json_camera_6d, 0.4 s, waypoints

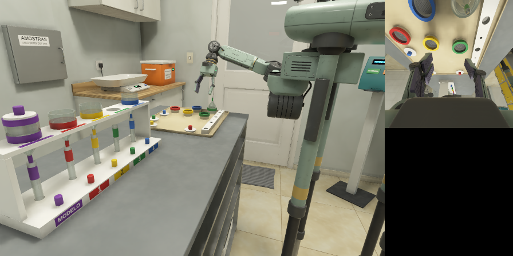R 61 -205 1234, -26 96 -6, 89 22 -41, 70. Base. Camera 343, 2 -95 -32
{"arm": {"position": [0.061, -0.205, 1.234], "rotation": [0.379, 0.159, 0.912, 0.887, 0.218, -0.407], "gripper": 0.070}, "base": [0.000, 0.000, 0.000]}

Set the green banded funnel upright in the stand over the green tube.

{"arm": {"position": [0.149, -0.238, 1.309], "rotation": [0.509, 0.532, 0.677, 0.662, 0.260, -0.703], "gripper": 0.070}, "base": [0.000, 0.000, 0.000]}
